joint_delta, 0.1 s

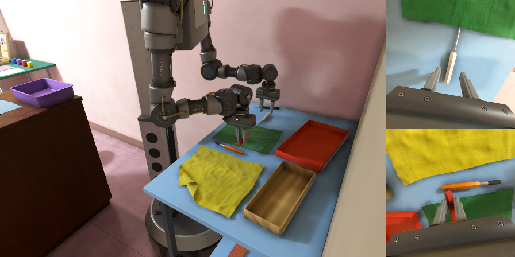R joints -10 4 -21 109 -24 -96 -21, 317 -136 59, 6 -2 -100, -91 40 -7, 16. L joints 5 1 -19 92 21 -97 63, 431 185 50, 0 0 -100, -91 42 0, 44. Torso joints 923. Base. Camera 339 -1032 623, -22 84 -49, 97 22 -7

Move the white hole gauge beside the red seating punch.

R500500500501500500500484 L497488513466498537492488 B500500500
